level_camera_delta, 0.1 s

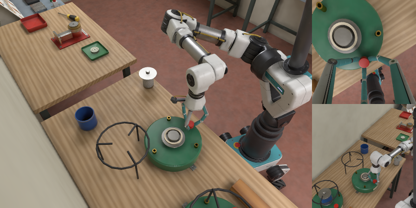R 144 854 577, 0 100 1, 47 -1 88, 30, tips 0 -21 199, 19 10 199, -17 11 199. Base. Camera 938, -1 78 63, 100 1 0

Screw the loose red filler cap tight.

R500500501500563501482t500524491i468483486m531480486 B500500500
